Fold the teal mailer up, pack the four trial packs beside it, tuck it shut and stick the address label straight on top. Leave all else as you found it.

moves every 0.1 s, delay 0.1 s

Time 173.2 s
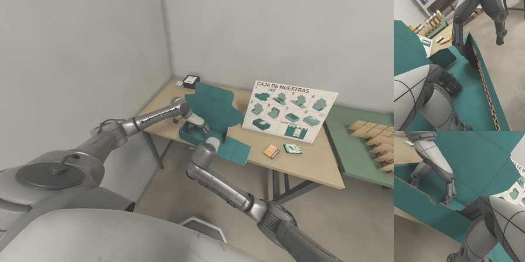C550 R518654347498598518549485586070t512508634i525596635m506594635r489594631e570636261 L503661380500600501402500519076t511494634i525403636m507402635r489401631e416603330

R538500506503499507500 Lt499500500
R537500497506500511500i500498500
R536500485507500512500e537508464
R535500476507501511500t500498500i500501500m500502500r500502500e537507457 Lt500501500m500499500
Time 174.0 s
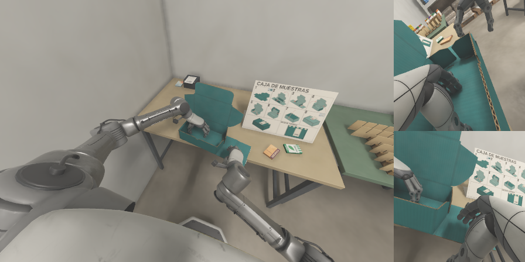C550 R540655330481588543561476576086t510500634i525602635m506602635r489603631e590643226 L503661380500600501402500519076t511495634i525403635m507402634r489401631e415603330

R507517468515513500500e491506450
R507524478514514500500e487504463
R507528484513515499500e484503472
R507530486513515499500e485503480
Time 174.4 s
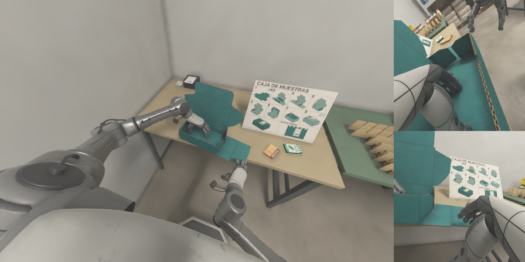C550 R544663320492577563574462556089t510498634i525604635m506604635r489604631e585645208 L503661380500600501402500519076t511495634i525403635m507402634r489401631e415603330

R512534489511513499500
R516536493509509499500
R512524497505505500500
R505509499
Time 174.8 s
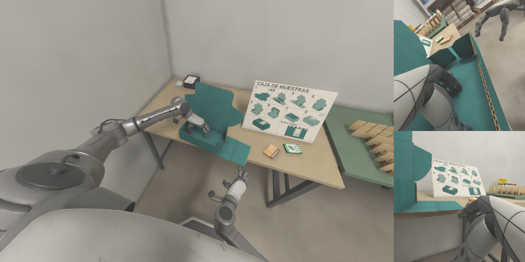C550 R550675318503568573580455539090t510498634i525604635m506604635r489604631e583645205 L503661380500600501402500519076t511495634i525403635m507402634r489401631e415603330

hold
hold
R505499509
R510497517
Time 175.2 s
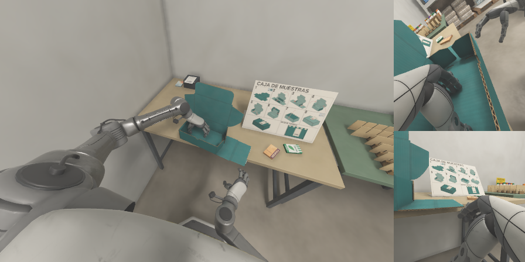C550 R551675319503568573580455539090t510498634i525604635m506604635r489604631e583645205 L503661381500600501402500519076t511495634i525403635m507402634r489401631e415603330

R510490517499499500500
R507483510497497500500e511497508
R505476505495495500500
R502472501494494500500
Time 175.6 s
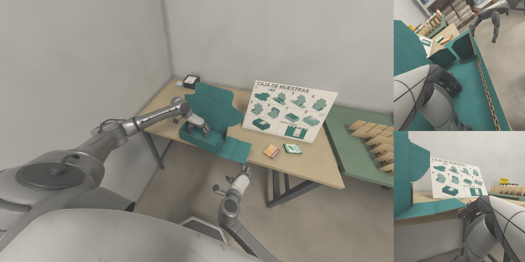C550 R554669324500571570579457544089t510498634i525603635m506604635r489604631e587644209 L503661380500600501402500519076t511495634i525403635m507402634r489401631e415603330

R499468499492492499500
R497465499491490499500e513496508
R495465502490489498500e515496517
R492467505489488497500e513496525
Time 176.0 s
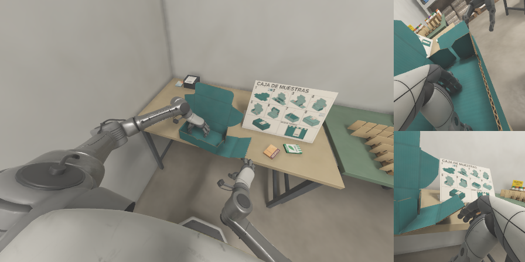C550 R552656324492580560571462559089t510498634i525603636m506604635r489604631e592643211 L503661381500600501402500519076t511495634i525403635m507402634r489401631e415603330

R490469507489487496500
R489472507489486495500
R488475508488486495500
R488478508489486495500i501500500m500499500r500499500
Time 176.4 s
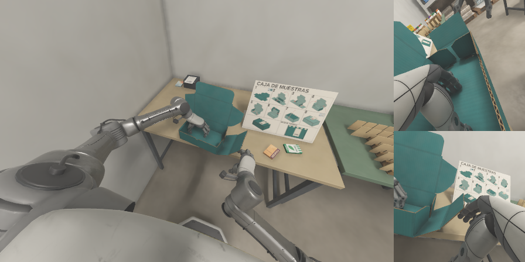C550 R548644326487589544555470578089t510498634i524603635m506604635r489604631e596641224 L503661380500600501402500519076t511495634i525403635m507402634r489401631e415603330

R490482509491486494500t500503500i500498500
R492485509492485494500t500508501i500495501m500498500e515486535
R493487510493484495500t500514501i500492501m500496500
R494489509494485496500t500498500i501502500m500500499
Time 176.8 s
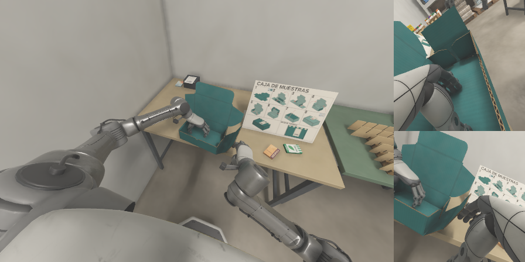C550 R544638329487595530534476591079t511506635i524598636m506602635r489604631e601636238 L503661380500600501402500519076t511495634i525403635m507402634r489401631e415603330

R496493506497490497500t499494499i501505499m500501500
Ri501507499
Ri500505499
hold
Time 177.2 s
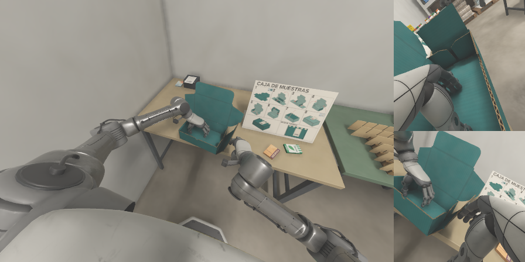C550 R543636330487596526525478594087t510500634i525603636m506603635r489604631e603633242 L503661380500600501402500519076t511495634i525403635m507402634r489401631e415603330

R500499501499499500500t500501500i500500499m500499500r500499500
R497496505497493498500t500503500i500498500
R495494510496487496500t500509501i500494501m500497500r500498500
R494493512495484495500t500515501i500491502m500495500
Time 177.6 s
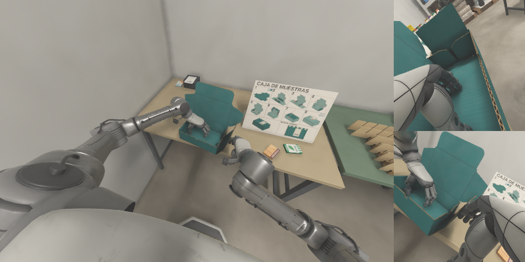C550 R542635332487597521516481597083t511503634i524601635m506601635r489602631e606630247 L503661380500600501402500519076t511495634i525403635m507402634r489401631e415603330

R493492513494484495500t500498500i501500500m500499500
R493493513494484495500m500501500e513476530
R493494513495483495500t499492499
R496495514496483495500i501503499
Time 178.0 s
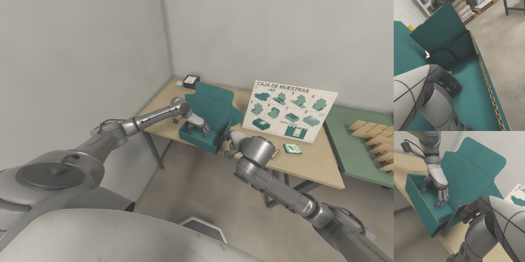C550 R539633337492599510490489599082t511502634i525599636m506600635r489602631e611621259 L503661380500600501402500519076t511495634i525403635m507402634r489401631e415603330

R500495515497483496500t500499500i500501500m500499500r500499500
R502495514498482497500t500501500i500499500
R502496514498482498500t500506500i500496500m500497500r500498500
R501497514498482498500t500513500i500494500m500496500
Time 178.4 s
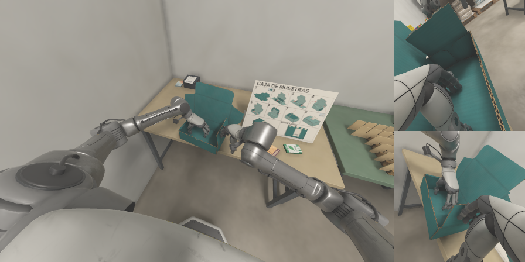C550 R539631343496600505464494593078t511503634i525596636m506599635r489601631e616611266 L503661380500600501402500519076t511495634i525403635m507402634r489401631e415603330

R499498514498482498500t500512500i500495500m500495500r500498500
R499498514499482497500t499496500i500505500m500501500r500499500
R499499515499482497500t499494500i501507500m501500500r500497500
R498500515499482498500t499492499i501510499m500503500r500499500
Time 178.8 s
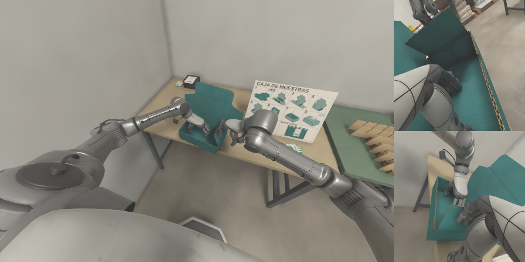C550 R539631349499600501440499580072t511507635i524592636m507597635r489598631e619602273 L503661380500600501402500519076t511495634i525403635m507402634r489401631e415603330

R497501514499483499500t500498499m500499500r500499500
R496502514499483500500i500509499m499500500
R496504515500482500500t500501500i500504500m500498500r500498500
R494506516500484501500i500502500
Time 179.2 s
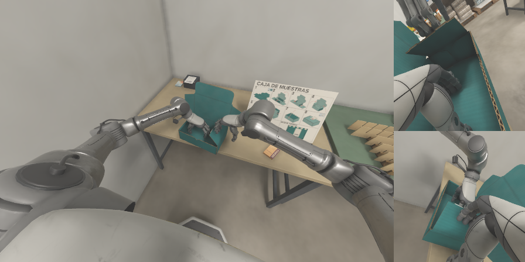C550 R537632355501600500421500562075t511505634i525596635m506597635r489597631e619594280 L503661380500600501402500519076t511495634i525403635m507402634r489401631e415603329

R492510516500487501500t500503500i500498500
R490515514500490500500t500503500r500498500
R490520511500494500500t500510500i500496500m500497500r500497500
R492525507t501517500i499492500m500495500
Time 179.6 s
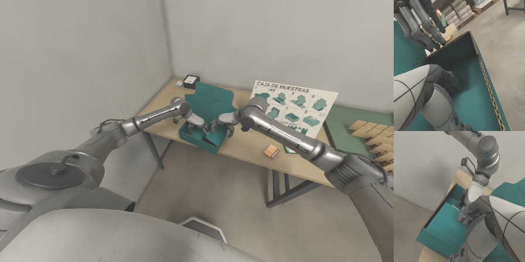C550 R534638361500600500413500549067t512510634i525592635m507593635r489594631e614593285 L503661380500600501402500519076t511495634i525403635m507402634r489401631e415603329

R496526503t501520498i499489499m500494499r500496500
R499523501501500499500t499497500i501500500m500498500
R501519499t499493500i501501500m500497500r500495500
R501515499t499492501m500499501
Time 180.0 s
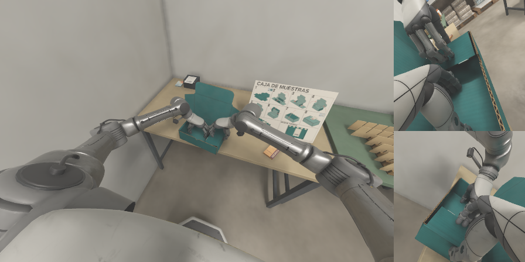C550 R533647362500600500412500548056t513516634i525587635m507588635r489590631e611597284 L503661380500600501402500519076t511495634i525403635m507402634r489401631e415603329

R501510499t500500501i500498500r500499500
R501508499t500501500i500499500m500501501r500497500
R502507499t501509499i499496500m500498500r500494500
R502506499t500507499
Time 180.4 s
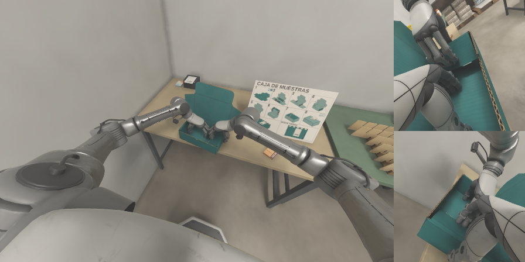C550 R533651362500600500412500548054t513517634i525586635m507588635r489586631e610599283 L503661380500600501402500519076t511495634i525403635m507402634r489401631e415603329

R502506499t500507499i500496500m500497500r500495500
R502506499t500505500i500495500m500496500r500496500
R502505498t500504500
R502505498t500504500i499496500m500497500r500497500
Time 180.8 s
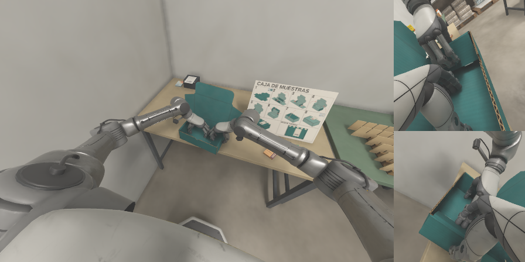C550 R534653362500600500412500548043t514524634i525582635m507584635r489580631e610600283 L503661380500600501402500519076t511495634i525403635m507402634r489401631e415603329

R502505499t500504500i500496500m500497500r500497500
R503504499t500504500i500496500m500496500r500496500
R503502498t500504500i500496500
R504502498t500504499i500495499m500497499r500496500
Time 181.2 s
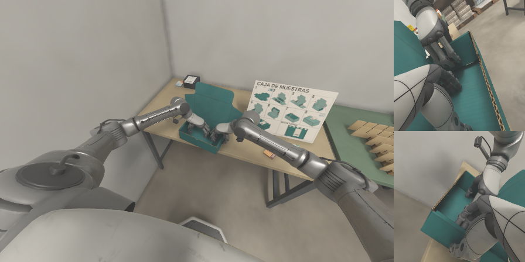C550 R535655361500600500412500548036t515527634i525579635m507580635r489577631e611601282 L503661380500600501402500519076t511495634i525403635m507402634r489401631e415603329

R504501498t500504499i500495499m500497499r500499500
R504501499t500503499r500499500
R504500499t500502500i499496500m500498500r500498500
R504499499t499501500
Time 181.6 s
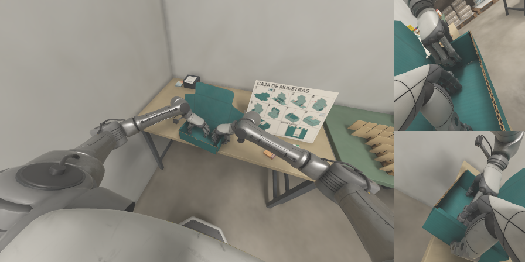C550 R536655361500600500412500548030t516531633i525577635m507577635r489575632e611601281 L503661380500600501402500519076t511495634i525403635m507402634r489401631e415603329

R503498499t499501500i499496500m500498500
R502497500t500502500i500495499m500497500r500498499
R501496500t500503499i500494499r500498499
Rt500505499i500494499m500497500r500498499
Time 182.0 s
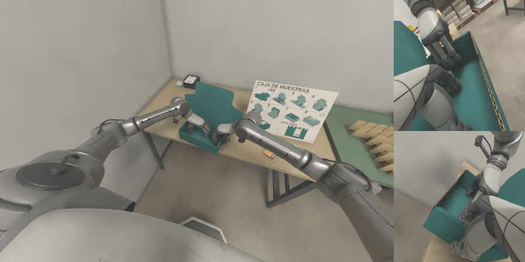C550 R536655361500600500412500548026t516533633i525575635m507576635r489574631e612600281 L503661380500600501402500519076t511495634i525403635m507402634r489401631e415603329

R501497499t500505499i499493499m500497500
R501497499t500506499i499493499m500497500
R501496500t500507498i499492498m500496499
Rt500508498i499492498m500495499
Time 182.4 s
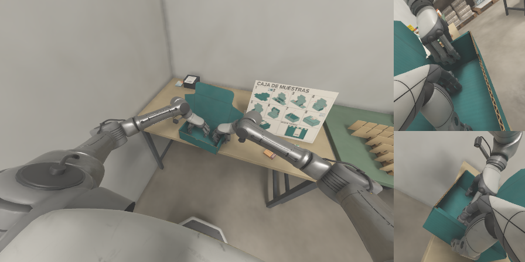C550 R536654361500600500412500548021t516536633i525572635m507573635r489573631e612600281 L503661380500600501402500519076t511495634i525403635m507402634r489401631e415603329

R501496500t500509498i499491498r500499500
Rt500511497
R500496500t500512497i500490498m500495499
R500498500t500514495i499489497m500494498r500499500
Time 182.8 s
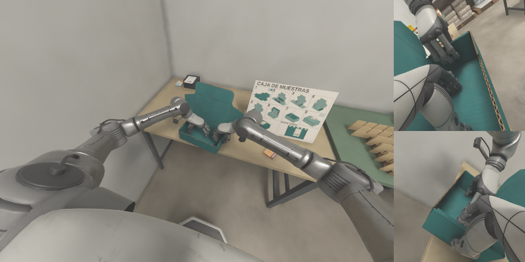C550 R536653361500600500412500548019t516536633i525570635m507571635r489572631e612600281 L503661380500600501402500519076t511495634i525403635m507402634r489401631e415603329

Rt500515495i499488497
R500500499t501517494i499488497m499494498r500498500
Rt501518493
R500501499t501520493i499487496m499493498r500498500
Rt501521493i498486496m500493498r500498500
Rt501522492
R501502499t501523491i498485495r500498500
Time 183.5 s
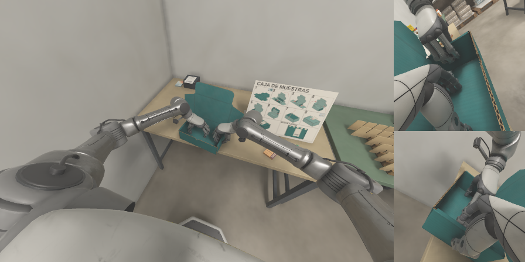C550 R536653361500600501412500548017t516536633i525569635m506570635r489570631e612600281 L503661380500600501402500519076t511495634i525403635m507402634r489401631e415603329

Rt501524490r500498499
Rt502525490i499485495m500493498r500497499
Rt502526489i498484494m500492497
R500501500t502527489r500498500
R500500499t502528488i498483494
R500499499t502529487m499492497r500497500
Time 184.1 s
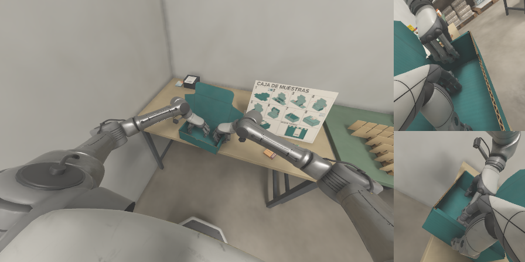C550 R536653361500600501412500548017t516537633i524569635m507570635r489569631e612600281 L503661380500600501402500519076t511495634i525403635m507402634r489401631e415603329

R500498500t502530487i498482494m499491497
Rt502531486r500496499
R500497500t502532485i498481493
Rt502533484m500491496r500495499
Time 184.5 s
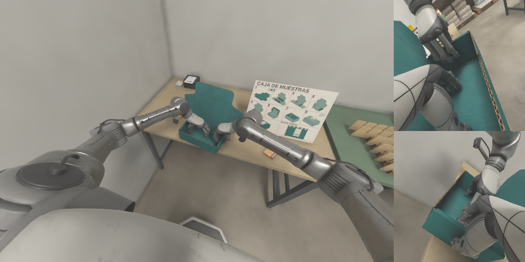C550 R536653361500600500412500548016t516537633i525569635m506569635r489568631e612600281 L503661380500600501402500519076t511495634i525403635m507402634r489401631e415603329

Rt503534484i498480493
Rt503534483i497480492m500490496
Rt503535482r500495499
Rt503537481i497479492m499490497
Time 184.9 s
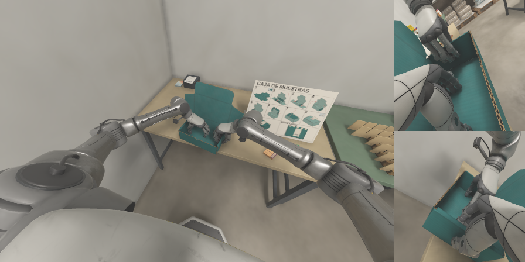C550 R537653361500600500412500548010t517539633i524565634m507566634r489565631e612600281 L503661380500600501402500519076t511495634i525403635m507403634r489401631e414603329

Rt503536482i498481493r500496499
Rt502532483m500492497r500496499
R498497500t502533483i498483493
R498499500t502533483
Rt502533482
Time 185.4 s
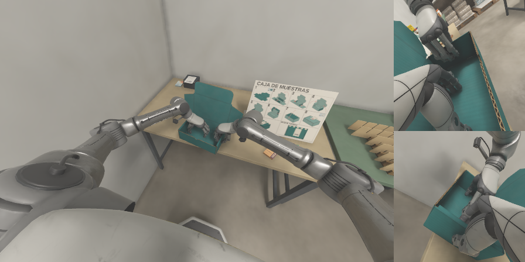C550 R537654361500600500412500548004t517542632i523562634m507563633r489563631e612600281 L503661380500600501402500519076t511496634i525404635m507403634r489401631e414603329

R498500500t502533482r500496499
R498501500t501533482
R498502500t501533482
Rt501533482
Rt501533482
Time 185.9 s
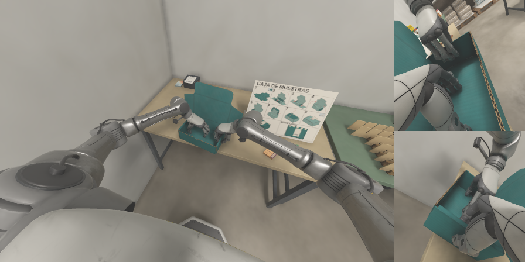C550 R537654361500600500412500548004t517542632i524562634m506562633r489562631e612600281 L503661380500600501402500519076t511496634i525404635m507403634r489401631e414603329

Rt501533482
Rt501533482
Rt500533482
R498501500t500533483i499484494m499492497
R498500500t500533483
R498499500t500533482i499485494
R497498500t500534482r500496498
R497497500t500534482
Rt500534482
R497499500t500534482i497486494
R497501500t499534482m500492496
R497504500t499534482
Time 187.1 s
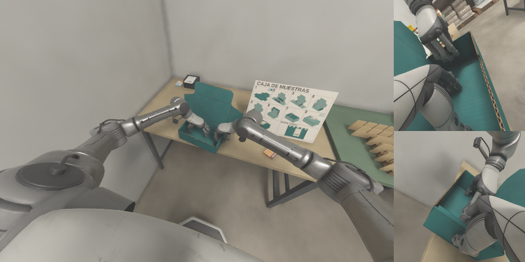C550 R536653361500600500412500548004t517542632i524561634m506562634r489562630e612600281 L503661380500600501402500519076t511496634i525404635m507403634r489401631e414603329

R498506500t499534482r500497499
R498508500t499534482
R498510500t499534482
R498510500t504534483i498482492m499493497
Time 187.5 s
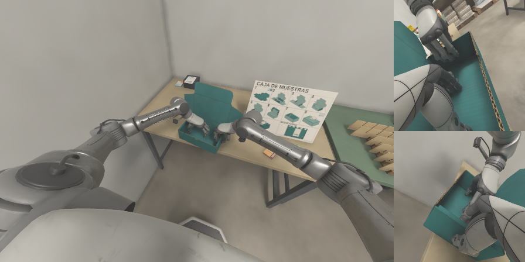C550 R536654362500600501412500548004t517542632i524561634m507562633r489562630e612600282 L503661381500600501402500519076t511496634i525404635m506403634r489401631e415603330

Rt504533483
R498510500t504533483
Rt504534482
Rt504534482
Rt504534482
Rt504534482 L499503498
R498508500t504534482 L499489498
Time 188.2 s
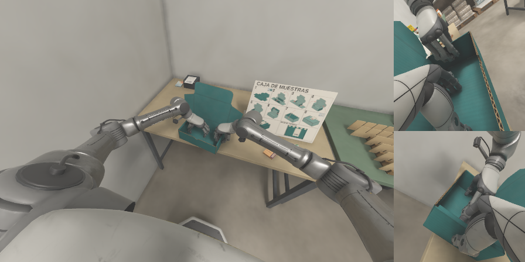C550 R536654362500600501412500548003t517542632i525561634m506562633r489562630e612600282 L503661381500600501402500519076t511496634i524404635m506403634r489401631e415603330

R498507499t504534482 L498473498
R498506499t504533483r500496499 L498460499t500501500i500498500
R499504498t504533483 L499459498
R499503498t504533483 L499459498
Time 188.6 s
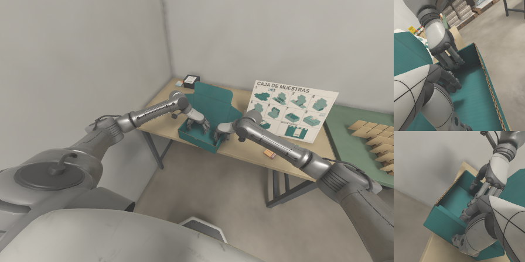C550 R536654361500600501412500548004t517542632i525561634m506562634r489562631e612600281 L502647379499600501402499519079t511496634i525401635m507402635r489401631e411597331

R501502500499499500500t504533482 L498463500499499500500
R506502510500497500500t504533482 L492474511499497500500
R512502522500495500500t504533482 L487485521499495500500
R515502528500495500500t504533482r500495498 L484490526500493500500
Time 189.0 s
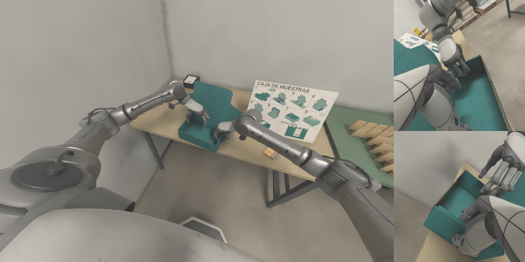C550 R538654366500600500411500545004t517542632i525561634m506562634r489563631e610598284 L499636384499600500401499515079t511497634i525401635m507402635r489401631e409591334

R516502528500495500500t504533483m500492496 L484491527500492500500
R516502527500495500500t504533483 L484490526500493500500
R516502527500495500500t504533483 L485489526500493500500
R516502527500495500500t504533483 L485490526501493500500
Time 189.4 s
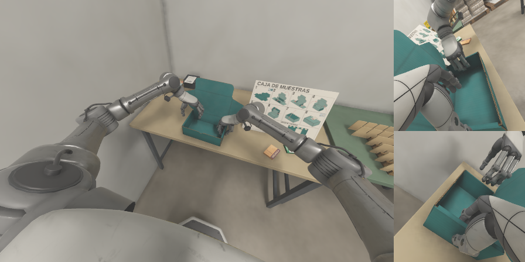C550 R545654378499600500407499538004t517542632i525561634m506562634r489563631e604592291 L492632395500600499400500504079t511497634i525401635m507402635r489401631e409588335

R514502524500495499500t504533483 L486491523501493500500
R509502514500497499500t504533483 L491494513
Rt504533483
Rt504533483i496481491
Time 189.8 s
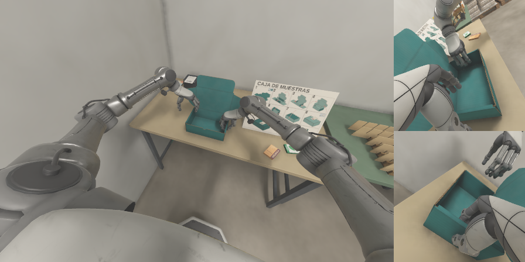C550 R548654385500600500406500533004t517542632i525562634m506562634r489562631e598589296 L488629401500600500400500498079t511497634i525401635m507402635r489401631e409586336

Rt504533483
Rt504532483
Rt504532483
Rt504532483 L500501499
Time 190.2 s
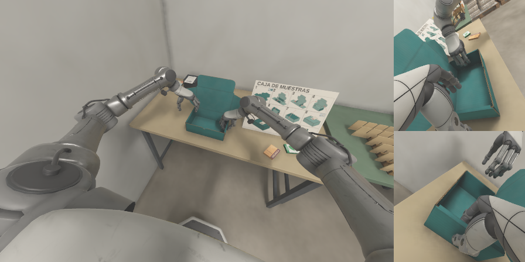C550 R548654385500600500406500533004t517543632i521562634m506562634r489562631e597589297 L488629401500600500400500498079t511497634i525401635m507402635r489401631e409586336

Rt504532483
Rt503532483
Rt503532483
Rt503532483
Rt503532483
R500503499t503532483
R499505499t503532483
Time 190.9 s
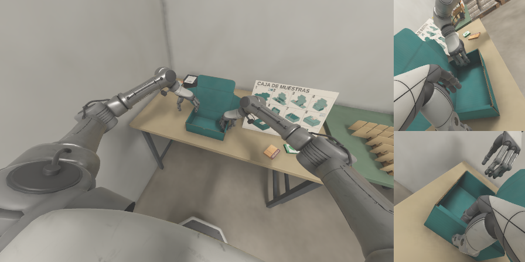C550 R548654385500600500406500533004t517543632i521562634m506562633r489562631e597589297 L488630401500600500400500498079t511497634i525401635m507402635r489401631e409586336

R498506500t503532483
R497508500t502531485 L501500500
Rt501516494i500491497m500496499r500498499
R499507499t500500499i500500501m500501500r500501500
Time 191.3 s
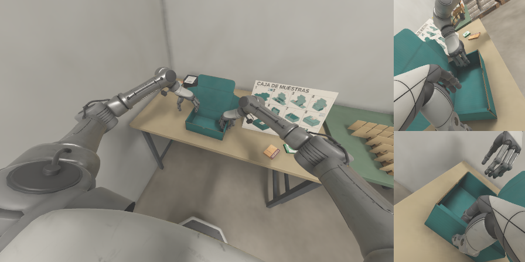C550 R547654386500600501406500533004t517542632i521562634m506562633r489561630e596589298 L488630402500600500400500498079t511497634i525401635m507402635r489401631e409586336

R499506498t500499500i500501500
R499505498m500501500r500502500
R500500498i500501499m500501500
R500497497t500500499i500502500m500502500r500503500
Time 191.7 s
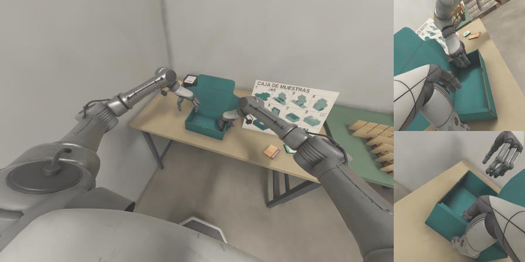C550 R547655385500600500406500533008t517539633i521563634m506563633r489563630e595589297 L488630401500600500400500498079t511497634i525401635m507402635r489401631e409586335

R500496497t499495499i500506500m500506500r500506501
R500496497t498487501i501512501m500510501r500510501
R501497498t498486502i502513501m500511502r500511501
Ri503508501r500508500
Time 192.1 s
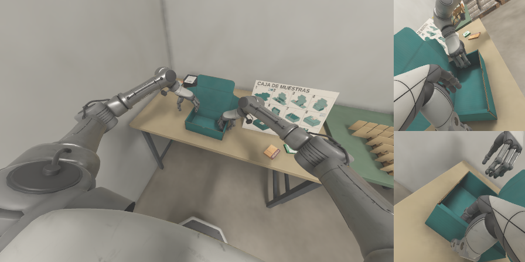C550 R547654385500600500406500533029t515529633i522575635m506573634r489573631e596589297 L488630401500600500400500498079t511497634i525401635m507402635r489401631e409586335

Ri502502500
hold
hold
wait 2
R500498497
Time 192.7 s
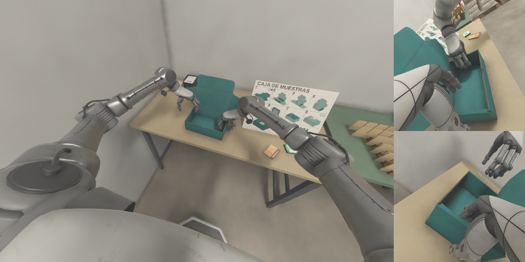C550 R547654385500600500406500533036t514525634i524577635m506576635r489577631e596589297 L488630401500600500400500498079t511497634i525401635m507402635r489401631e409586335

hold
R501499497
hold
hold
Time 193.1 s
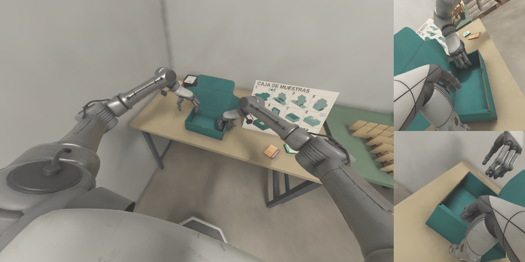C550 R547654385500600500406500533036t514525634i524577635m506576635r489577631e597589296 L488630401500600500400500498079t511497634i525401635m507402635r489401631e409586335

R499478500500502500500t500498500i501502500m500502500r500502500e505488504
R499458500500503500500
R509457496500503500500m500502500 L500498498
R518470491
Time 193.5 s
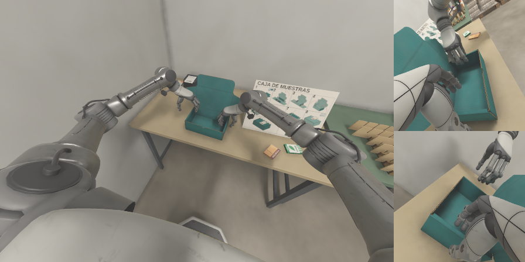C550 R548641385501600500407500536039t514523634i525579635m506578635r489579631e603583296 L488630401500600500400500498079t511497634i525401635m507402635r489401631e409586335

R517490492
R509507495
R503514498
R500508498 L500499499500499499500t500501500i500499500m500498500r500499500
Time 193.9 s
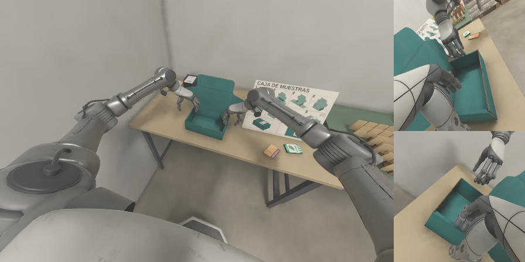C550 R552641383500600500407500537039t514523634i525578635m506577634r489579631e606583294 L488630401500600500400500498079t511497634i525401635m507402635r489401631e409586336

R500495495 L500500499501492498500t499505500i500496500m500495500r500495500
R499481492t500498501i500503501m500505502r500502500 L499501499502485497500t499508500i500492500m500492500r500492500
R496471486t499494500i500506500m500508501r500506500 L498500499502482496500t498510500i500493501m500490500r500491500
R493470478t499492500i500509500m500509500r500509500 L498499498502481496500t499507499i500492500m500492500r500492500
